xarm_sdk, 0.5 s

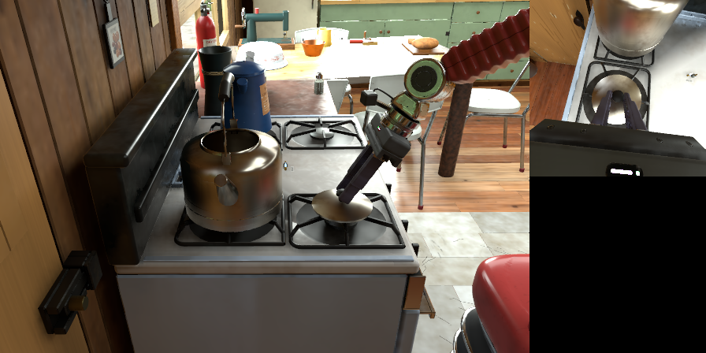R 168 490 72, 0 51 -86, 100 0 0, 27. Camera -630 631 555, 87 3 -49, 2 -100 -2
arm.set_servo_cartesian([167.9, 490.2, 71.8, 180.0, -30.4, 90.1])
arm.set_gripper_position(178)

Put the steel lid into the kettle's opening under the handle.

arm.set_servo_cartesian([168.7, 502.2, 158.0, 179.9, -30.5, 90.1])
arm.set_gripper_position(2)
